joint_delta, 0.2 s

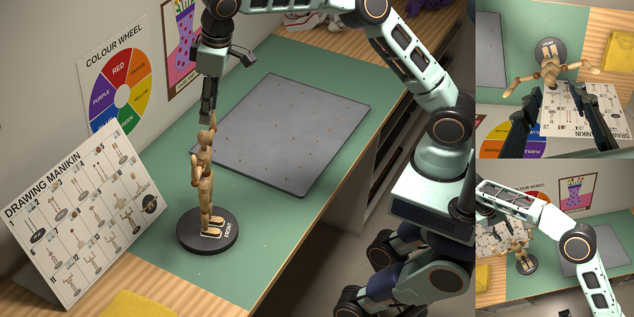R joints -10 40 59 56 -37 94 35, 505 349 436, 11 4 -99, -35 94 0, 50. Torso joints 330. Base. Camera -173 1364 1339, 38 -65 -65, -86 -51 0

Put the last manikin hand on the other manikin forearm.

R520493503506511503486500
